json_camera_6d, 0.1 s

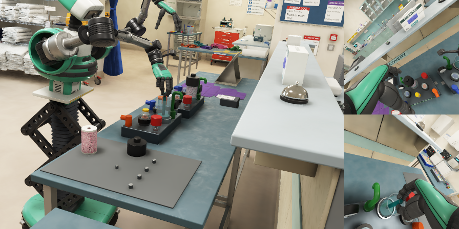R -34 -97 1485, -7 94 34, 52 32 -79, 14, tips 14 33 124, 24 60 125, 6 63 125, -10 42 57, -22 41 53. L -25 -454 1700, -8 94 33, -97 -15 18, 96, tips 15 12 123, 21 -106 124, 4 -106 125, -13 -107 122, -28 -104 102. Base. Camera 575, 8 -94 -33
{"right": {"position": [-0.034, -0.097, 1.485], "rotation": [0.853, -0.123, 0.508, 0.518, 0.321, -0.793], "gripper": 0.014, "thumb": [0.014, 0.033, 0.124], "index": [0.024, 0.060, 0.125], "middle": [0.006, 0.063, 0.125], "ring": [-0.010, 0.042, 0.057], "little": [-0.022, 0.041, 0.053]}, "left": {"position": [-0.025, -0.454, 1.700], "rotation": [-0.213, 0.307, -0.928, -0.974, -0.146, 0.175], "gripper": 0.096, "thumb": [0.015, 0.012, 0.123], "index": [0.021, -0.106, 0.124], "middle": [0.004, -0.106, 0.125], "ring": [-0.013, -0.107, 0.122], "little": [-0.028, -0.104, 0.102]}, "base": [0.000, 0.000, 0.000]}

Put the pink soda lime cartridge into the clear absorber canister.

{"right": {"position": [-0.034, -0.104, 1.483], "rotation": [0.848, -0.125, 0.515, 0.526, 0.321, -0.788], "gripper": 0.022, "thumb": [0.014, 0.029, 0.123], "index": [0.024, 0.065, 0.124], "middle": [0.006, 0.066, 0.125], "ring": [-0.010, 0.040, 0.062], "little": [-0.021, 0.038, 0.056]}, "left": {"position": [-0.025, -0.454, 1.700], "rotation": [-0.213, 0.307, -0.928, -0.974, -0.146, 0.175], "gripper": 0.096, "thumb": [0.015, 0.012, 0.123], "index": [0.021, -0.106, 0.124], "middle": [0.004, -0.106, 0.125], "ring": [-0.013, -0.107, 0.122], "little": [-0.028, -0.104, 0.102]}, "base": [0.000, 0.000, 0.000]}
